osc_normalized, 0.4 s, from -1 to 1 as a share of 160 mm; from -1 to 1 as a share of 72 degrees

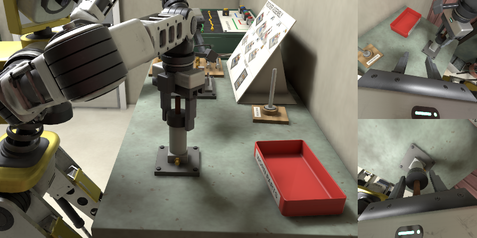R 359 -154 115, 0 -1 -100, 70 -71 0, 60. L 400 43 213, 29 -71 -64, -93 -38 0, 44. Base. Camera 350 -852 466, 1 89 -45, 100 -2 0

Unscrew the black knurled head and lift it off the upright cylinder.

[0.001, 0.004, 0.001, 0.000, 0.001, -0.340, -0.09, 0.000, 0.000, 0.000, 0.000, 0.000, 0.000, 0.20, 0.000, 0.000, 0.000]
